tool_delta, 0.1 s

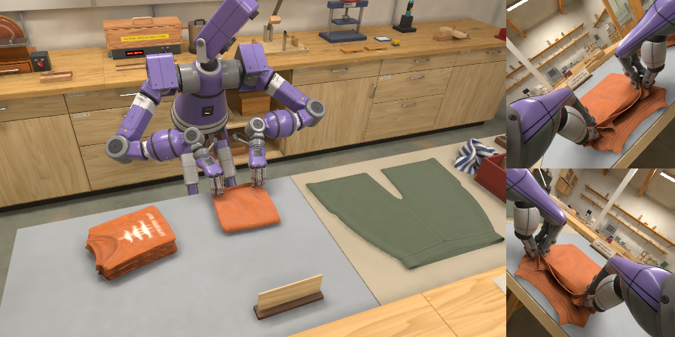R -105 886 1081, 16 95 -26, 51 -31 -80, 0, tips 15 39 125, 22 53 126, 4 51 126, -12 47 122. L 29 885 1129, 4 95 -30, -11 30 95, 0, tips 16 -38 125, 22 -52 126, 3 -47 125, -13 -47 122. Base. Camera 1721, 1 58 81, 100 -2 0

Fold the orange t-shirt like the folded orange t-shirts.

R501498503t506545473i496470484m500486492r500500500 L500503503t506455472i496530484m502513492r500500500 B500500500
